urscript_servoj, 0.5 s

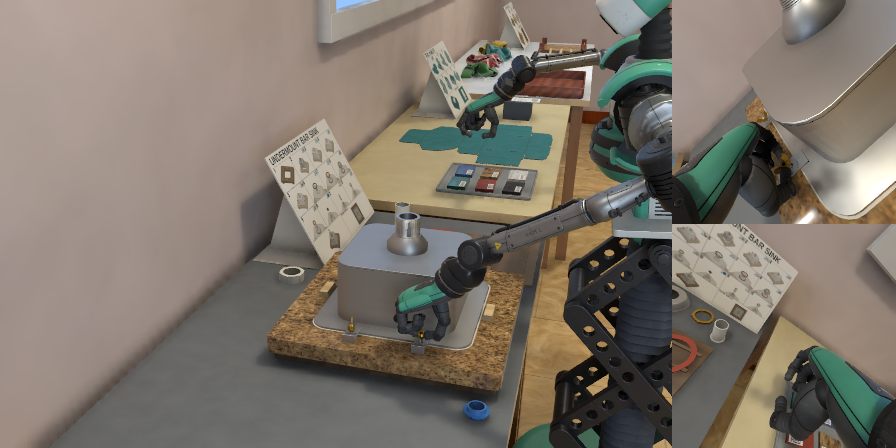R joints 76 104 -80 122 71 -48 33, 416 -430 983, 1 1 -100, 100 -10 0, 13, tips 17 27 107, 17 67 108, 6 43 74, -10 40 66, -21 39 59. L joints 76 100 -106 114 66 -21 17, 379 431 832, -1 0 -100, -99 16 1, 2, tips 18 -33 106, 18 -58 108, 7 -43 68, -10 -41 61, -21 -41 55. Torso joints 289. Base. Camera 144 1618 1513, 29 -89 -36, -95 -31 0
servoj([1.3343, 1.8214, -1.3963, 2.1376, 1.2332, -0.8361, 0.5755]) # right
rq_move(220) # right
set_thumb([0.017, 0.027, 0.107]) # right
set_index([0.017, 0.067, 0.108]) # right
set_middle([0.006, 0.043, 0.074]) # right
set_ring([-0.010, 0.040, 0.066]) # right
set_little([-0.021, 0.039, 0.059]) # right
servoj([1.3294, 1.7440, -1.8528, 1.9837, 1.1459, -0.3749, 0.3038]) # left
rq_move(249) # left
set_thumb([0.018, -0.033, 0.106]) # left
set_index([0.018, -0.058, 0.108]) # left
set_middle([0.007, -0.043, 0.068]) # left
set_ring([-0.010, -0.041, 0.061]) # left
set_little([-0.021, -0.041, 0.055]) # left
set_torso([0.289])
set_base([0.000, 0.000, 0.0000])

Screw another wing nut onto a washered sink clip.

servoj([1.3343, 1.8225, -1.3964, 2.1384, 1.2334, -0.8356, 0.5754]) # right
rq_move(219) # right
servoj([1.3305, 1.7432, -1.8554, 1.9936, 1.1202, -0.3789, 0.3310]) # left
rq_move(254) # left
set_thumb([0.018, -0.035, 0.105]) # left
set_index([0.019, -0.055, 0.107]) # left
set_middle([0.006, -0.043, 0.069]) # left
set_little([-0.021, -0.040, 0.055]) # left
set_base([0.000, 0.000, 0.0002])
